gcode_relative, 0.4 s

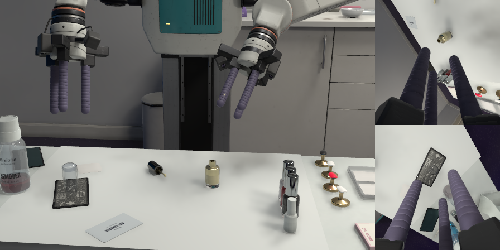R 760 -168 917, 36 4 -93, 93 10 36, 53. L 648 146 894, 63 -33 -70, -63 32 -71, 40. Camera 1625 160 1177, -94 -11 -31, -11 99 0

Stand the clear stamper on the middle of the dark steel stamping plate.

M2
